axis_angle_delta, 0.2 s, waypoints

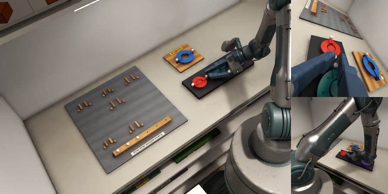R 471 -110 56, 48 73 -48, 88 -42 23, 13. Base. Camera -142 602 1074, 54 -30 -78, -60 -79 -11

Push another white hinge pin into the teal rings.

position: 0.0 0.0 0.0; rotation: -0.39 -0.92 0.04 0.1; gripper: 1.6
base: 0.0 0.0 0.0
